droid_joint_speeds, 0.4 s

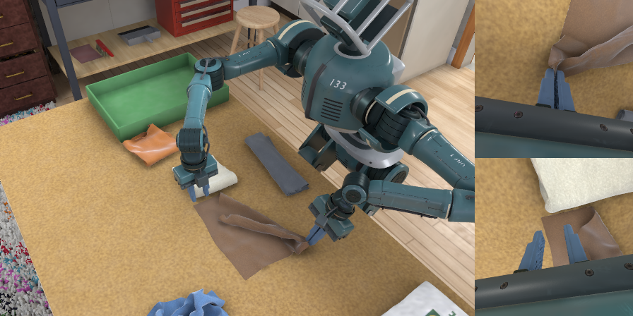R joints 88 5 -89 62 -90 92 147, 528 7 56, -6 0 -100, -100 0 6, 30. L joints 109 91 -119 141 -109 63 55, 338 285 39, 34 -17 -92, 0 -98 18, 3. Torso joints 279. Base. Camera 871 787 999, -37 -62 -69, -86 51 1

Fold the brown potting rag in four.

[0.00, 0.00, 0.00, 0.00, 0.00, 0.00, 0.00, 0.73, 0.12, -0.18, 0.18, -0.07, 0.31, 0.37, 0.43, 0.73, 0.000, 0.000, 0.000, 0.000]
